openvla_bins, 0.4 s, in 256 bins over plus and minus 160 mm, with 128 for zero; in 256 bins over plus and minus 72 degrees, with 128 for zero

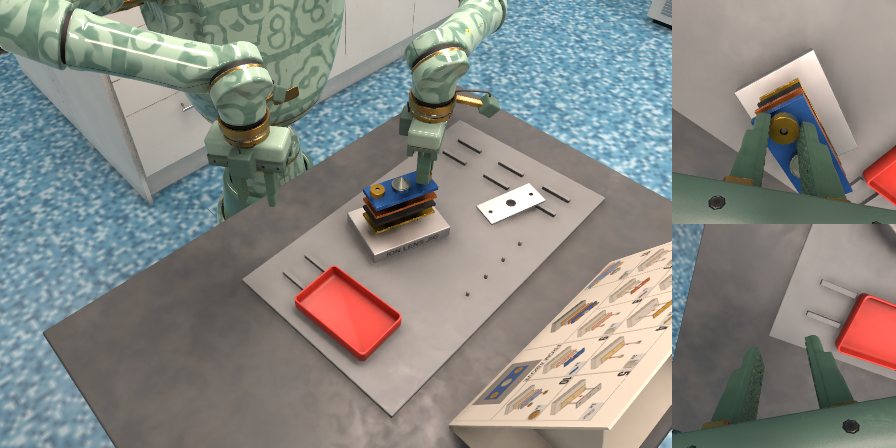R -119 -44 875, 3 67 74, 98 13 -15, 36. L 148 -89 954, 4 67 74, -30 72 -63, 24. Base. Camera 1668, -2 -67 -74

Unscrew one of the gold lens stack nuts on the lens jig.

128 128 128 128 128 128 83 128 128 128 124 68 60 32 128 128 128
